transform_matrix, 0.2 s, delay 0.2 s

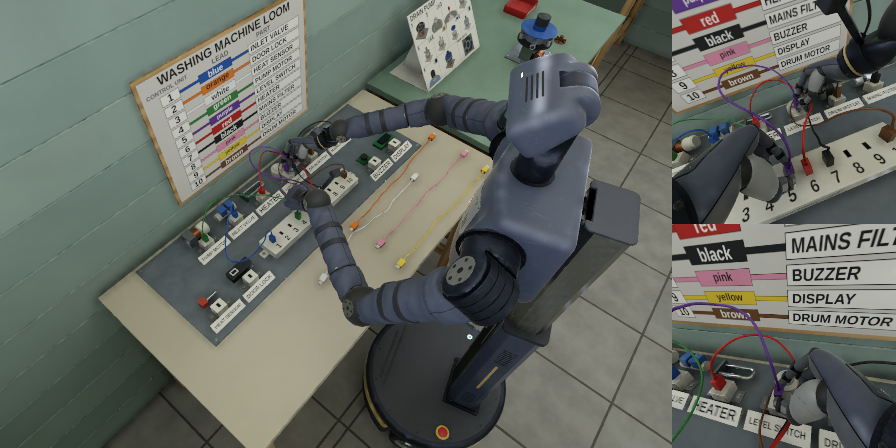R 708 -224 63, 22 60 -77, 94 -33 2, 3, tips 14 35 124, 18 61 126, 6 45 63, -11 43 56, -22 41 51. L 581 -106 70, -5 -36 -93, -97 24 -3, 5, tips 15 -33 124, 15 -61 125, 7 -45 63, -10 -43 56, -22 -42 51. Base. Camera 164 679 1194, 22 -54 -81, -91 -41 3
right matrix: 0.243 0.944 0.222 0.708 0.729 -0.329 0.600 -0.224 0.640 0.016 -0.769 0.063; gripper: 0.003; thumb: 0.014 0.035 0.124; index: 0.018 0.061 0.126; middle: 0.006 0.045 0.063; ring: -0.011 0.043 0.056; little: -0.022 0.041 0.051
left matrix: -0.231 -0.971 -0.055 0.581 -0.904 0.235 -0.357 -0.106 0.360 -0.033 -0.932 0.070; gripper: 0.005; thumb: 0.015 -0.033 0.124; index: 0.015 -0.061 0.125; middle: 0.007 -0.045 0.063; ring: -0.010 -0.043 0.056; little: -0.022 -0.042 0.051
base: 0.000 0.000 0.000

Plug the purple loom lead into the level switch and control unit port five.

right matrix: 0.243 0.944 0.223 0.708 0.729 -0.329 0.600 -0.224 0.640 0.017 -0.768 0.058; gripper: 0.000; thumb: 0.018 0.063 0.112; index: 0.020 0.033 0.113; ring: -0.011 0.044 0.055; little: -0.022 0.041 0.050
left matrix: -0.230 -0.972 -0.055 0.582 -0.904 0.234 -0.358 -0.102 0.361 -0.032 -0.932 0.063; gripper: 0.000; thumb: 0.017 -0.047 0.119; index: 0.018 -0.046 0.120; middle: 0.007 -0.044 0.063; ring: -0.011 -0.043 0.056
